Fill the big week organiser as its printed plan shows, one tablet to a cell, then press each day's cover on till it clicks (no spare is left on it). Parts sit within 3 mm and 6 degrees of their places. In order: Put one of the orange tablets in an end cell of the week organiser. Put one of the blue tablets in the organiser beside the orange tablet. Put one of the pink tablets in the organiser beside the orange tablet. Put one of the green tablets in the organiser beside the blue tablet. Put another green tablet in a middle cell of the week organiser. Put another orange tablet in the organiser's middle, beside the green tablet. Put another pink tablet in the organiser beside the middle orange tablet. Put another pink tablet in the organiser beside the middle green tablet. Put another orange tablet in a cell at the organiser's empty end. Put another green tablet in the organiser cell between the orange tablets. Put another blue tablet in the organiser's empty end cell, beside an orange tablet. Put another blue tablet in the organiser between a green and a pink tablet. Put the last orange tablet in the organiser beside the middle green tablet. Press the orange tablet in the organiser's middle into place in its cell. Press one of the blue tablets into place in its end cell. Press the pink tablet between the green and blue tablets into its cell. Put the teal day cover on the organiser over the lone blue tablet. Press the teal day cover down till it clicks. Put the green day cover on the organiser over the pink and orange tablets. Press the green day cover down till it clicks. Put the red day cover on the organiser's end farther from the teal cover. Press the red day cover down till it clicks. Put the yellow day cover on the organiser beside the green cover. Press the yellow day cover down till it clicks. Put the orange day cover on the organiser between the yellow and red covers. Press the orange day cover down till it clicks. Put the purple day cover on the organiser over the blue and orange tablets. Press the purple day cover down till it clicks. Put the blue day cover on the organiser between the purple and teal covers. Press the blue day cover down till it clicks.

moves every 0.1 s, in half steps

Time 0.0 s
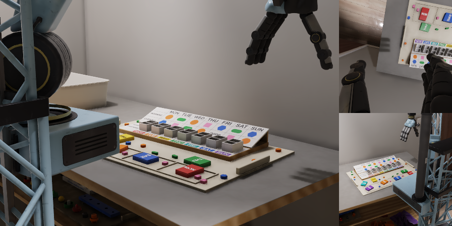C513 R572533538499600500421499561152t500408676i530590678m500590678r470590678e481414487

hold
Ri500503499r500503499
Ri500513494r500513494
Ri500520490r500520490
Ri500527483r500527483
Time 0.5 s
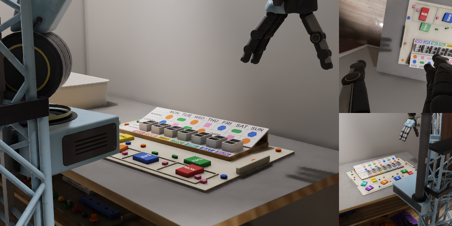C513 R572533538499600500421499561152t500408676i530606671m500590678r470606671e481414487

Ri500521485r500521485
Ri500513489r500513489
Ri500507494r500507494
hold
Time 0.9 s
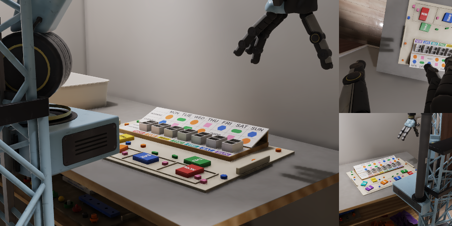C513 R572533538499600500421499561152t500407676i530624657m500590678r470624657e481414487

hold
R500502503500502500500t500504500m500497500
R499508504500504500500t500507500m500493500
R501512506500506500500t500510500m500490500
R501514506500506500500t500510499m500490499
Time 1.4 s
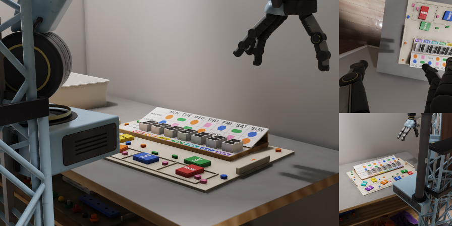C513 R572534539499600500422499563148t500413676i530625657m500584679r470625657e482414487

R501514508500508500500t500509499m500490499
R501514508502508501500t500508500m500490500
R500518510502510501500t500507500m500490500
R502522511502514501500t500506500m500490500
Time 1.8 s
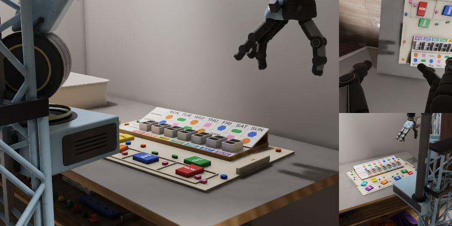C513 R573537541499600501426499568121t500425676i530625657m500570678r470625657e484415488

R501526516500516500500t500507500m500489500
R501526518500518500500t500507500m500489500
R501526518500518500500t500508499m500489500
R502528517502518501500t500509500m500489500
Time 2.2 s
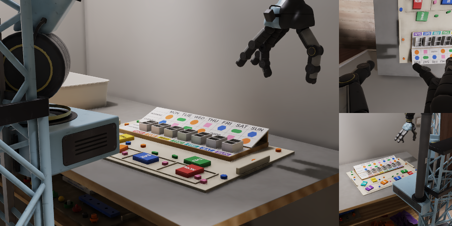C513 R573542544499600501434499575103t500431676i530625657m500558678r470625657e487417490

R503530520503518500500t500509500m500489498
R502532521503520500500t500509500m500488492
R500534523502522501500t500509500m500488487
R503536522502522501500t500509500m500490485
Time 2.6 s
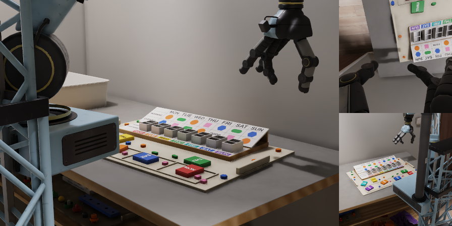C513 R573549548498600502446497584074t500443676i530625657m500540670r470625657e491419493

R503536522502522501500t500509499m500491490
R502534521503522500500t500510495m500491495
R502534524503522500500t500511490m500490499
R503534522501522498500t500511486m500489500
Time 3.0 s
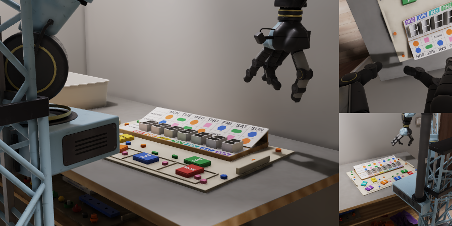C513 R574555552498600503459496591054t500453673i530625657m500530660r470625657e495422497

R503534522500522500500t500510486m500495500
R502536521502522501500t500509491m500495500
R502536521503522500500t500508496
R502536521503522500500t500506500
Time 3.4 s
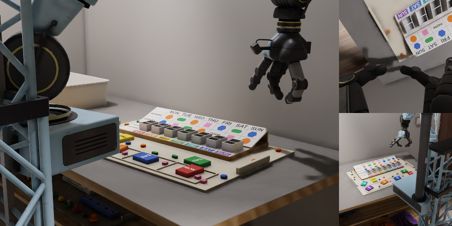C513 R574562557498600504473496596032t500467658i530625657m500522660r470625657e499425501

R502536521503520500500t500505501
R502538521503520500500t500506501
R501538518501520498500t500506500
R501538518500520500500t500505500
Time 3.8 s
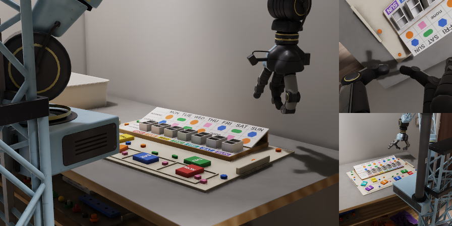C513 R575571561499600505490494599023t500474658i530625657m500520660r470625657e502428505

R503536520501518498500t500501499i500499501m500498499r500499501
R502538517503516500500t500502498i500495504m500495497r500495504
R501536516503514500500t500500499i500500501m500500499r500500501
R500534513500512500500t500502500i500501499m500502501r500501499
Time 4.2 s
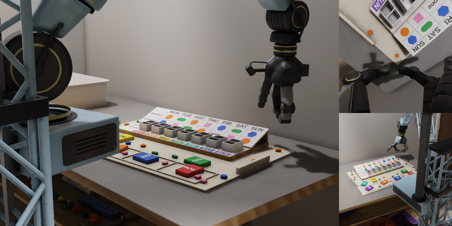C513 R575578565500600506501494600017t500477657i530622659m500517658r470622659e506432509

R502534511500510500500
R502534511501510498500
R501530508501510498500
R500526507501508498500
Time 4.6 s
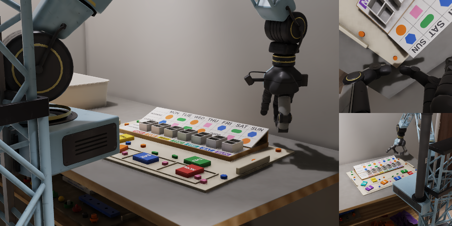C513 R576585567501600507509493599019t500478657i530624657m500520660r470624657e508435513

R499522504500506500500
R500520503
R499520504500502500500
R499520504500502500500
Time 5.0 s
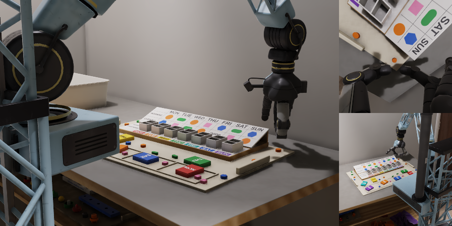C513 R576589568501600506512494599019t500478657i530624657m500520660r470624657e510437515

R499516502
R500510500501502498500
R500506500
R500504500
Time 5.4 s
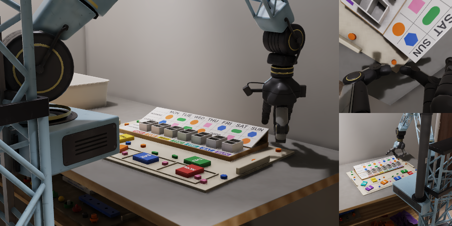C513 R575592568501600507513493599019t500478657i530624657m500520660r470624657e511438516

R500506500
hold
R500504500m500499499
Rt500502499i500498502m500496498r500498502
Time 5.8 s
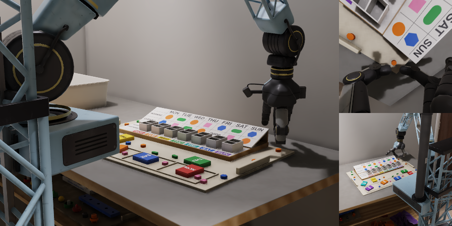C513 R575593568501600507513493599018t500478657i530624657m500520660r470624657e511438516

Rt500501500i500501500m500498500r500501500
Ri500500501m500499500r500500501
Rt500503499i500496503m500497499r500496503
Rt500500501i500500499m500500501r500500499
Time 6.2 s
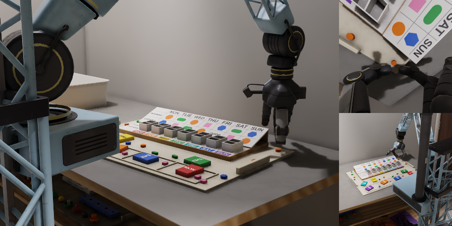C513 R576593568501600507513493599015t500479657i530623659m500517659r470623659e511439516

Rt500500501i500502498m500501501r500502498
R501504498
R500518497
R500532497
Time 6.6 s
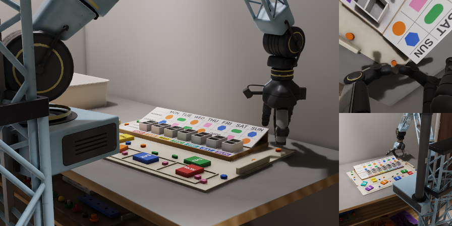C513 R576593568502600507513493599015t500479658i530625657m500518660r470625657e512439516

R500532497500500503500
R501522498
R501510498500500500500
hold
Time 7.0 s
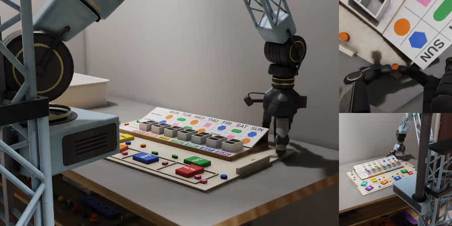C513 R576599567500600507513493599015t500479658i530625657m500518660r470625657e515442517

hold
Rt500502500m500498500
Rt500505500m500495500
Rt500505500
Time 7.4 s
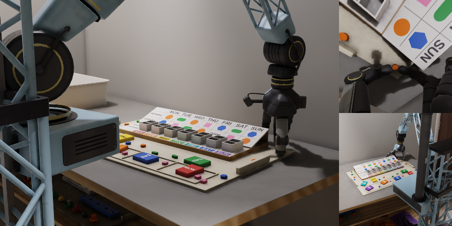C513 R576599568501600507513493599012t500481658i530625657m500516660r470625657e515442517

Rt500505500m500495500
Rt500500499m500499499
Rt500500499i500496504m500496498r500496504
Ri500494505r500494505
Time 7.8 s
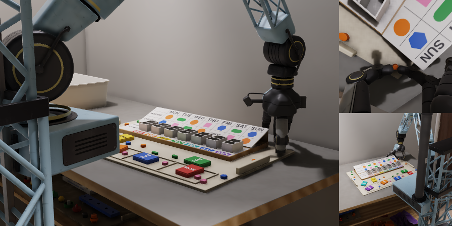C513 R576599568501600507513493599009t500483658i530624657m500514660r470624657e515442517

Rt500502499i500493506r500493506
Ri500494505r500494505
Ri500494505r500494505
hold
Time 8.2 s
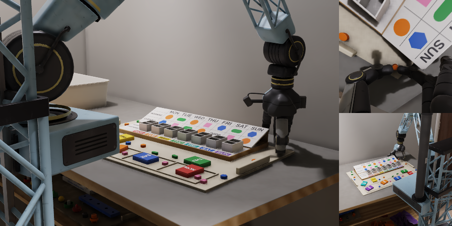C513 R576599568501600507513493599009t500482658i530616664m500514660r470616664e515442517

Ri500498501r500498501
R500492500
R500482500
R498464499500502500500i500497502r500497502
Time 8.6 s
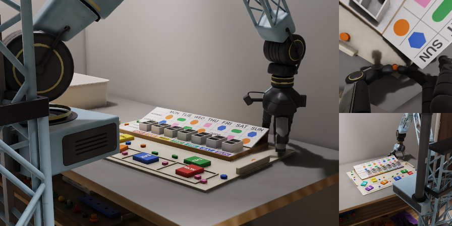C513 R576598568501600507513493599009t500482658i530614666m500514660r470614666e514441517

R497450500500504500500
R493442500500516500500
R487444498500534500500
R478460493499556502500
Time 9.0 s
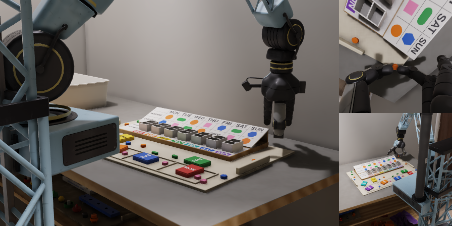C513 R575589567501600507520493598009t500482658i530611668m500514660r470611668e507435516

R466482492499572502500
R454500488499582502500
R448504486499584502500
R438502483499584502500
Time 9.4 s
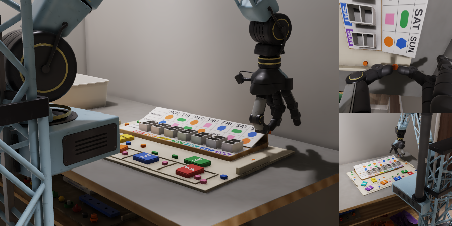C513 R568585565504600505565494576009t500482658i530611668m500514660r470611668e497430522

R427504481498584503500
R417506478498578503500
R414508476499570502500
R422510477499556502500
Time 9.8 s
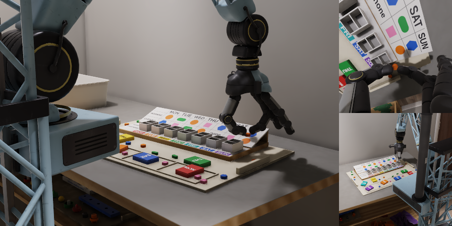C513 R551586561504600502597495524009t500482658i530611668m500514660r470611668e485425527

R436510482499538502500
R458510489499522502500
R478510493499510502500
R492506497
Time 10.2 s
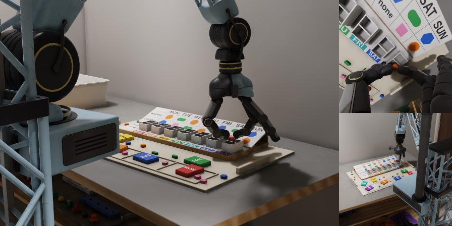C513 R541588558504600500600496504009t500482658i530611668m500514660r470611668e479424528

R498504499
R500500500500500500500
hold
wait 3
R498506499
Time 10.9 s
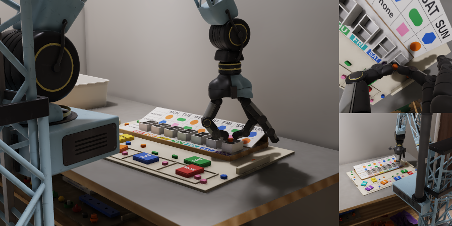C513 R541589558504600500600496504009t500482658i530611668m500514660r470611668e479424529

R497512498t500502499m500497499
R497512498t500501500m500499500
Rt500499500m500501500
hold
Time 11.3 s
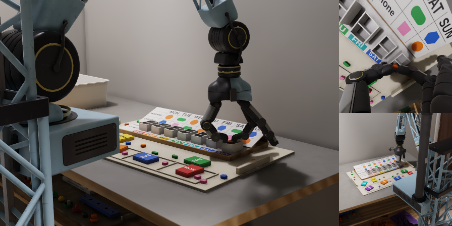C513 R540591557504600500600496504009t500482658i530611668m500514661r470611668e480425529

Rt500498500m500501500
Ri500504497m500503500r500504497
hold
Rt500499500
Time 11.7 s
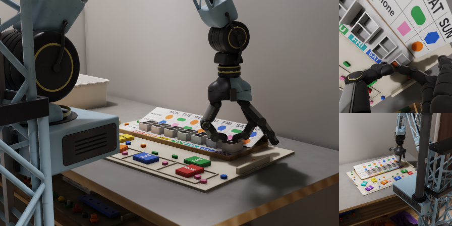C513 R540591557504600500600496504013t500481658i530613666m500517660r470613666e480425529

hold
hold
R498492486500504500500t500498500i500503498m500501500r500503498
R494486468500508500500i500507495r500507495
R488490436501512498500t500499500i500508494m500501500r500508494
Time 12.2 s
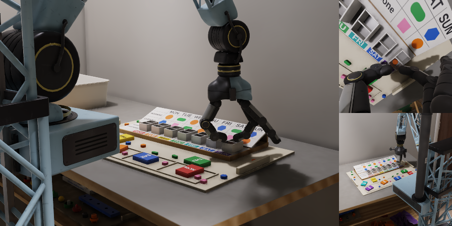C513 R540590556504600500600496502015t500480658i530616664m500518661r470616664e479423528

R483500412500518497500i500505495r500505495
R478510389500522497500i500503497r500503497
R475516379500524497500i500503497r500503497
R475518379498524499500
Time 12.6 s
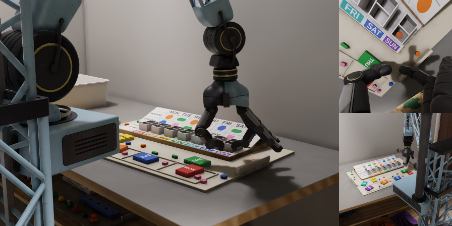C513 R536591535506600500599494488016t500479658i530621661m500518661r470621661e479420519

R478518392498522499500
R483516415498518499500i500505496r500505496
R488514436498514499500
R493510462i500502498r500502498
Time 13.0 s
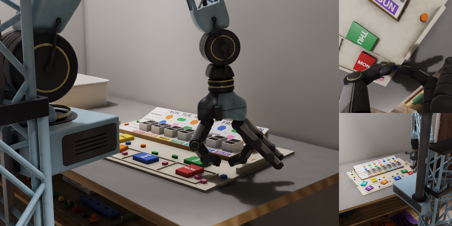C513 R532594517507600499596493474016t500479658i530625657m500518661r470625657e481419512

R496508479
R499504492500502500500
hold
hold
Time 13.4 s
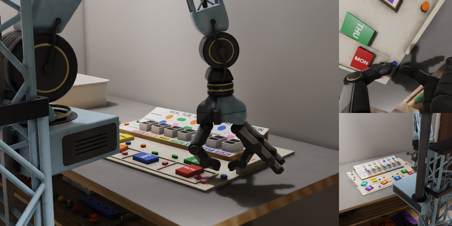C513 R532595514507600499596493473016t500479658i530625657m500518661r470625657e483419511

hold
hold
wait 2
R499512502
R500522503500502500500
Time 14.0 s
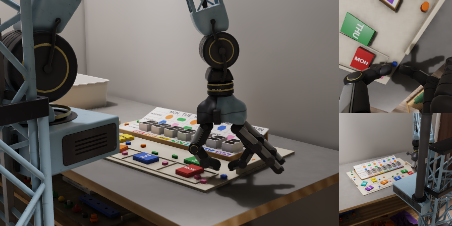C513 R532595514507600498596493473016t500479658i530625657m500518661r470625657e483419511

R502524501
R502514501
R498506499
hold
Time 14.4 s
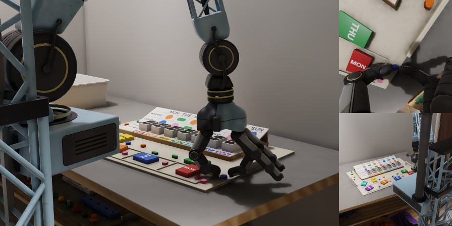C513 R532599514507600498596493472016t500479658i530625657m500518661r470625657e487421512

R500500500
Rt500502500m500498500
Rt500505500m500494500
Rt500505500
Rt500504500m500494500
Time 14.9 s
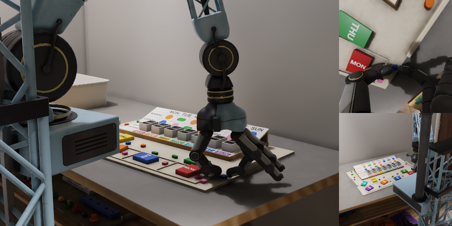C513 R532599514507600498596493472009t500482658i530625657m500515661r470625657e487421512

Rt500500499m500498498
Rt500501498i500495504m500496497r500495504
R500502500i500493506r500493506
Ri500493506r500493506
